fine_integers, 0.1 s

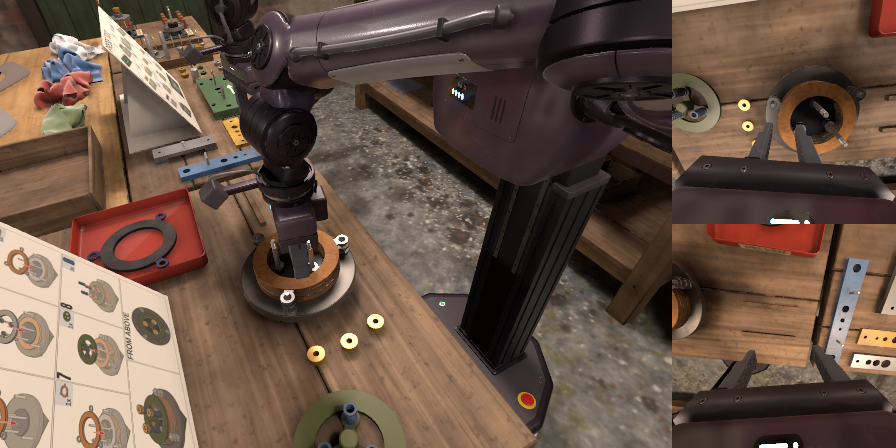R 408 -307 172, 0 1 -100, 18 -98 -1, 80. L 464 39 121, 0 0 -100, -21 -98 0, 32. Base. Camera 574 424 537, -30 -68 -66, -90 44 -5
40818,-30746,17201,-31231,-2816,3,8016,46411,3928,12081,31229,-3317,-3,3161,0,0,0

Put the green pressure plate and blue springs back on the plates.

40828,-30727,17212,-31230,-2816,-1,8016,46483,4958,14333,31336,-2227,-15,3161,-2,1,0
